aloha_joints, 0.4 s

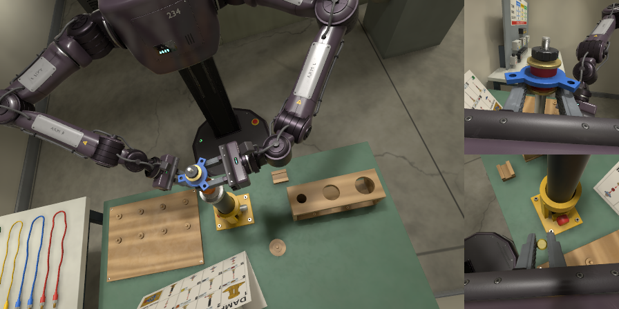R joints 92 61 -119 117 -30 -3 -107, 456 -125 907, 25 52 -82, 90 -43 1, 15. L joints 91 41 -115 89 22 42 -91, 552 -35 1133, -1 -100 -3, -100 1 0, 40. Torso joints 767. Base. Camera 820 118 1745, -44 -8 -89, 25 94 -21
[1.583, 0.715, -2.002, 1.555, 0.392, 0.735, -1.585, 0.36, 1.601, 1.073, -2.075, 2.036, -0.528, -0.046, -1.861, 0.14, 0.767, 0.000, 0.000, 0.000]

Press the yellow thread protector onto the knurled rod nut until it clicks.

[1.587, 0.717, -2.001, 1.559, 0.389, 0.732, -1.582, 0.28, 1.840, 1.093, -1.965, 2.085, -0.766, 0.124, -1.703, 0.00, 0.765, 0.000, 0.000, 0.000]
